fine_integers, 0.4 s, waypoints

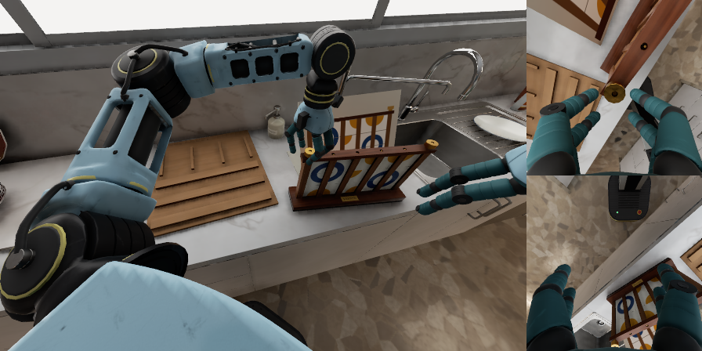R 380 -158 1253, 0 0 -100, 0 100 0, 112, tips 19 -66 131, 19 66 131, -19 66 131, -19 -66 131. L 483 131 1170, 0 0 -100, -34 -94 0, 41, tips 19 28 131, 19 -29 131, -19 -28 131, -19 28 131. Base. Head 32 49. Camera 120 41 1481, 56 35 -75, 52 -85 0
38016,-15810,125319,8,-31398,-1,11170,1857,-6586,13115,1857,6572,13120,-1857,6572,13120,-1857,-6570,13121,48250,13090,116996,30935,-5340,13,4078,1866,2841,13090,1857,-2858,13085,-1857,-2794,13096,-1857,2840,13072,0,0,0,5501,8492

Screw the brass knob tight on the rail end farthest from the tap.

38039,-15828,125313,8,-31401,-6,11170,1857,-6583,13116,1857,6567,13123,-1857,6567,13123,-1857,-6567,13123,48134,12059,116492,31206,3433,-6,4075,1866,2822,13087,1857,-2830,13082,-1857,-2781,13073,-1857,2800,13079,-5,5,-1,5496,8492
